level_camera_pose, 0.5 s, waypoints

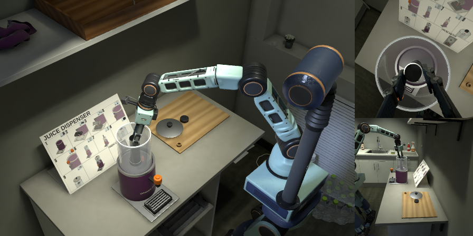R -146 1117 1084, -26 97 0, -1 0 100, 40. Base. Camera 2245, 1 68 73, 100 -2 0
R463779521474597500499500600040 B500500500

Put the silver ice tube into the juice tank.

R463780521474597499499501600050
